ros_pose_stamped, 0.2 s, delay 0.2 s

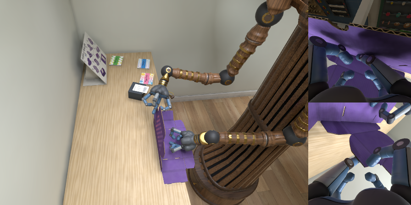R 677 -119 163, 41 74 -53, 26 47 85, 15, tips 0 0 178, 35 0 132, 0 35 132, -34 0 132. L 580 34 15, 69 -35 -64, -38 58 -72, 13, tips 0 -2 176, 35 0 132, 0 -34 132, -34 0 132. Base. Camera 846 663 1107, -14 -67 -73, -99 16 5
right_pose: {position: {x: 0.6774, y: -0.1192, z: 0.1630}, orientation: {x: 0.217, y: 0.848, z: 0.469, w: 0.120}}
right_gripper: {position: 0.0146}
right_thumb: {thumb_x: 0.0000, thumb_y: 0.0003, thumb_z: 0.1782}
right_index: {index_x: 0.0346, index_y: 0.0002, index_z: 0.1320}
right_middle: {middle_x: 0.0002, middle_y: 0.0345, middle_z: 0.1324}
right_ring: {ring_x: -0.0341, ring_y: 0.0001, ring_z: 0.1323}
left_pose: {position: {x: 0.5801, y: 0.0339, z: 0.0146}, orientation: {x: -0.332, y: 0.842, z: -0.319, w: 0.281}}
left_gripper: {position: 0.0126}
left_thumb: {thumb_x: 0.0000, thumb_y: -0.0022, thumb_z: 0.1764}
left_index: {index_x: 0.0345, index_y: -0.0003, index_z: 0.1324}
left_middle: {middle_x: -0.0001, middle_y: -0.0344, middle_z: 0.1320}
left_ring: {ring_x: -0.0344, ring_y: -0.0002, ring_z: 0.1322}
base: {forward: 0.0000, left: 0.0000, turn_left: 0.000}

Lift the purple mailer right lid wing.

right_pose: {position: {x: 0.7623, y: -0.1222, z: 0.1298}, orientation: {x: 0.268, y: 0.826, z: 0.471, w: 0.155}}
right_gripper: {position: 0.0157}
right_thumb: {thumb_x: 0.0000, thumb_y: -0.0007, thumb_z: 0.1792}
right_index: {index_x: 0.0347, index_y: 0.0002, index_z: 0.1319}
right_middle: {middle_x: 0.0002, middle_y: 0.0342, middle_z: 0.1325}
right_ring: {ring_x: -0.0342, ring_y: 0.0001, ring_z: 0.1322}
left_pose: {position: {x: 0.5792, y: 0.0344, z: 0.0055}, orientation: {x: -0.333, y: 0.844, z: -0.316, w: 0.278}}
left_gripper: {position: 0.0349}
left_thumb: {thumb_x: 0.0000, thumb_y: 0.0197, thumb_z: 0.1874}
left_index: {index_x: 0.0346, index_y: -0.0004, index_z: 0.1323}
left_middle: {middle_x: -0.0001, middle_y: -0.0345, middle_z: 0.1323}
left_ring: {ring_x: -0.0348, ring_y: -0.0002, ring_z: 0.1320}
base: {forward: -0.0001, left: 0.0000, turn_left: 0.000}
